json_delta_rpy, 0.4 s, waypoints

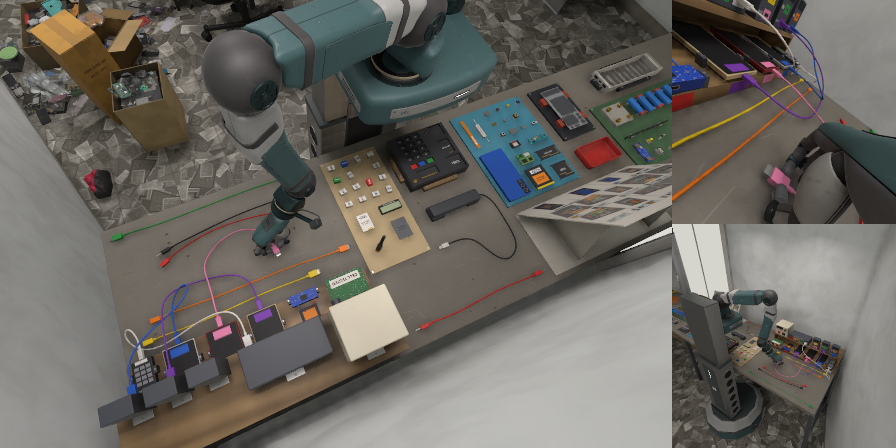R 203 -368 798, 16 1 -99, 10 -100 0, 4, tips 18 33 106, 18 60 108, 7 44 63. Base. Camera 520 -355 1690, -33 18 -93, 40 92 3

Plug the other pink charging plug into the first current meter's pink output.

{"arm": {"position": {"x": 2.2, "y": 0.0, "z": -0.5}, "rotation": {"roll": 1.2, "pitch": -11.1, "yaw": -13.6}, "grip": 0.00, "thumb": {"thumb_x": 0.1, "thumb_y": 4.1, "thumb_z": -2.3}, "index": {"index_x": 0.9, "index_y": -6.5, "index_z": -3.4}, "middle": {"middle_x": 0.0, "middle_y": 0.1, "middle_z": -0.2}}, "base": {"forward": 0.1, "left": 0.0, "turn_left": 0.0}}
